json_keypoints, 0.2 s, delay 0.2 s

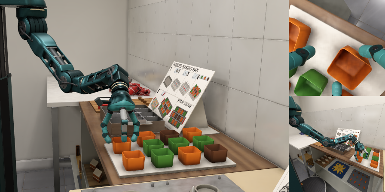R 492 -497 63, 5 -34 -94, -14 93 -34, 80, tips 0 -48 152, 42 24 153, -42 24 152. Base. Camera 498 -1560 424, 6 98 -20, 100 -6 2
{"arm": {"points": [486.3, -456.4, 176.3, 499.0, -543.2, 80.3, 485.3, -450.0, 46.4], "thumb": [0.0, -47.9, 152.2], "index": [42.1, 24.3, 152.8], "middle": [-42.0, 24.3, 152.3]}, "base": [0.0, 0.0, 0.000]}

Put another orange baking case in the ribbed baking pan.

{"arm": {"points": [486.4, -456.5, 176.4, 497.5, -534.0, 77.0, 486.7, -459.4, 49.9], "thumb": [0.0, -40.5, 152.0], "index": [33.6, 19.3, 151.9], "middle": [-34.6, 20.0, 152.1]}}
